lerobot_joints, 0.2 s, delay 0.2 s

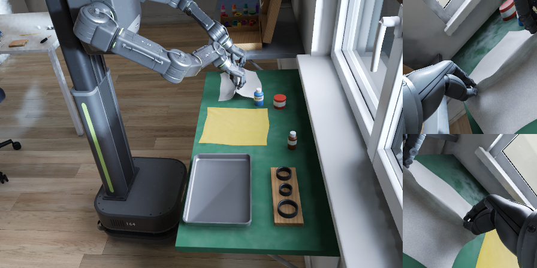R joints 55 -4 -91 68 18 -67 80, 515 134 58, 2 0 -100, 99 13 2, 0, tips 13 34 103, 18 44 105, 3 43 104, -10 40 102, -23 41 91. L joints 41 62 -74 101 24 -43 64, 504 304 57, 2 0 -100, -100 0 -2, 0, tips 14 -31 104, 18 -43 106, 4 -42 106, -11 -38 102, -23 -40 92. Torso joints 742. Base. Camera 653 -1310 901, -18 78 -61, 98 16 -9
{"right_j1.pos": 55.0, "right_j2.pos": -3.9, "right_j3.pos": -91.3, "right_j4.pos": 67.6, "right_j5.pos": 18.1, "right_j6.pos": -67.3, "right_j7.pos": 79.8, "right_grip.pos": 0, "right_thumb_x.pos": 13.0, "right_thumb_y.pos": 33.8, "right_thumb_z.pos": 103.1, "right_index_x.pos": 17.8, "right_index_y.pos": 44.3, "right_index_z.pos": 105.4, "right_middle_x.pos": 3.3, "right_middle_y.pos": 42.9, "right_middle_z.pos": 103.9, "right_ring_x.pos": -10.4, "right_ring_y.pos": 39.5, "right_ring_z.pos": 102.4, "right_little_x.pos": -23.3, "right_little_y.pos": 40.8, "right_little_z.pos": 91.3, "left_j1.pos": 40.6, "left_j2.pos": 62.2, "left_j3.pos": -74.0, "left_j4.pos": 100.8, "left_j5.pos": 24.4, "left_j6.pos": -42.5, "left_j7.pos": 63.6, "left_grip.pos": 0, "left_thumb_x.pos": 13.7, "left_thumb_y.pos": -31.1, "left_thumb_z.pos": 104.0, "left_index_x.pos": 18.2, "left_index_y.pos": -43.0, "left_index_z.pos": 105.8, "left_middle_x.pos": 3.5, "left_middle_y.pos": -42.4, "left_middle_z.pos": 105.9, "left_ring_x.pos": -10.9, "left_ring_y.pos": -38.2, "left_ring_z.pos": 102.4, "left_little_x.pos": -22.8, "left_little_y.pos": -40.2, "left_little_z.pos": 91.9, "t1.pos": 741.6, "forward.pos": 0.0, "left.pos": 0.0, "turn_left.pos": 0.0}

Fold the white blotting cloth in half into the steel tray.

{"right_j1.pos": 67.0, "right_j2.pos": -0.4, "right_j3.pos": -89.3, "right_j4.pos": 82.2, "right_j5.pos": 29.3, "right_j6.pos": -79.2, "right_j7.pos": 79.9, "right_grip.pos": 0, "right_thumb_x.pos": 14.1, "right_thumb_y.pos": 41.6, "right_thumb_z.pos": 100.2, "right_index_x.pos": 17.6, "right_index_y.pos": 39.0, "right_index_z.pos": 102.8, "right_middle_x.pos": 3.4, "right_middle_y.pos": 42.6, "right_middle_z.pos": 103.9, "right_ring_x.pos": -10.3, "right_ring_y.pos": 40.3, "right_ring_z.pos": 102.4, "right_little_x.pos": -23.2, "right_little_y.pos": 40.8, "right_little_z.pos": 91.3, "left_j1.pos": 50.0, "left_j2.pos": 70.6, "left_j3.pos": -70.5, "left_j4.pos": 114.0, "left_j5.pos": 38.6, "left_j6.pos": -53.0, "left_j7.pos": 56.7, "left_grip.pos": 0, "left_thumb_x.pos": 13.9, "left_thumb_y.pos": -43.1, "left_thumb_z.pos": 100.0, "left_index_x.pos": 17.3, "left_index_y.pos": -34.6, "left_index_z.pos": 102.9, "left_middle_x.pos": 3.8, "left_middle_y.pos": -37.9, "left_middle_z.pos": 103.6, "left_ring_x.pos": -10.8, "left_ring_y.pos": -38.3, "left_ring_z.pos": 102.3, "left_little_x.pos": -22.7, "left_little_y.pos": -40.2, "left_little_z.pos": 91.9, "t1.pos": 740.8, "forward.pos": 0.0, "left.pos": 0.0, "turn_left.pos": 0.0}
